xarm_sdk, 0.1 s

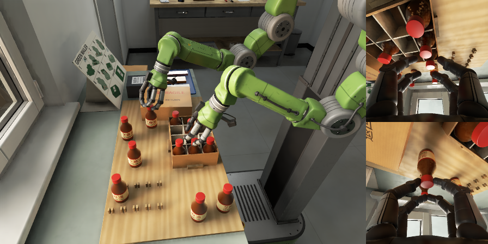R 589 -91 927, 42 22 -88, -47 88 0, 20, tips 18 -17 146, 18 18 146, -18 5 140, -18 -5 140. L 436 104 930, 46 -13 -88, 27 96 0, 39, tips 18 28 146, 18 -27 147, -18 -20 145, -18 19 145. Base. Camera 538 655 1454, -10 -76 -64, -99 12 1
right.set_servo_cartesian([589.0, -91.1, 927.2, 180.0, 28.2, -152.1])
right.set_gripper_position(132)
right.move_thumb(18.4, -17.1, 145.6)
right.move_index(18.4, 18.5, 145.7)
right.move_middle(-18.4, 5.0, 140.4)
right.move_ring(-18.4, -5.0, 140.2)
left.set_servo_cartesian([436.1, 104.3, 929.5, -179.8, 28.5, 164.6])
left.set_gripper_position(261)
left.move_thumb(18.3, 27.9, 146.2)
left.move_index(18.4, -26.8, 146.8)
left.move_middle(-18.4, -19.8, 144.5)
left.move_ring(-18.4, 19.2, 144.8)
base.move(0.0, 0.0, 0.0)

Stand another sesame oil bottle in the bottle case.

right.set_servo_cartesian([580.5, -83.9, 975.7, 179.8, 27.9, -148.1])
right.set_gripper_position(32)
right.move_thumb(18.4, 9.6, 131.7)
right.move_index(18.4, -20.4, 123.9)
right.move_middle(-18.4, -17.0, 127.5)
right.move_ring(-18.4, 17.8, 127.3)
left.set_servo_cartesian([439.2, 140.0, 951.5, -179.8, 28.4, 163.7])
left.set_gripper_position(262)
left.move_thumb(18.3, 27.6, 146.3)
left.move_index(18.4, -27.0, 146.4)
left.move_middle(-18.4, -25.8, 145.9)
left.move_ring(-18.4, 25.8, 146.2)
base.move(-0.1, 0.1, 0.0)
